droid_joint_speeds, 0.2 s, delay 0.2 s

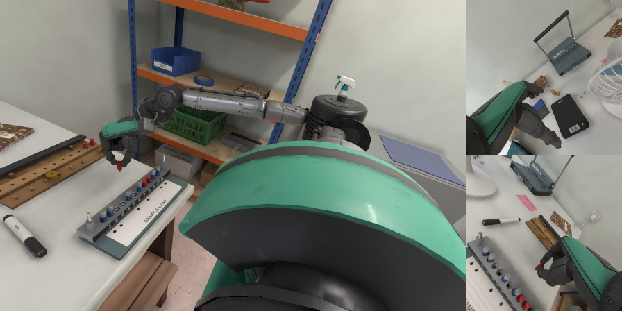R joints 89 104 -83 114 98 -43 -12, 467 -435 858, 6 1 -100, 95 31 6, 0, tips 15 36 124, 16 59 126, 7 44 64, -10 41 57, -22 41 52. L joints 103 53 -45 106 73 -108 41, 516 242 1132, 0 0 -100, -100 0 0, 96, tips 15 12 123, 21 -106 124, 4 -106 125, -13 -107 122, -28 -104 102. Torso joints 166. Base. Head -72 30. Camera 128 -86 1227, 15 -82 -55, -93 -31 21

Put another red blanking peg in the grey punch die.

[-0.12, 0.04, -0.17, 0.06, -0.09, 0.26, -0.03, 1.00, 0.000, 0.000, 0.000, 0.000, 0.000, 0.000, 0.000, 0.000, 0.000, 0.000, 0.000, 0.000, 0.000, 0.000, 0.000, 0.00, 0.00, 0.00, 0.00, 0.00, 0.00, 0.00, 0.00, 0.000, 0.000, 0.000, 0.000, 0.000, 0.000, 0.000, 0.000, 0.000, 0.000, 0.000, 0.000, 0.000, 0.000, 0.000, 0.000, 0.000, 0.000, 0.00, 0.00, 0.00]
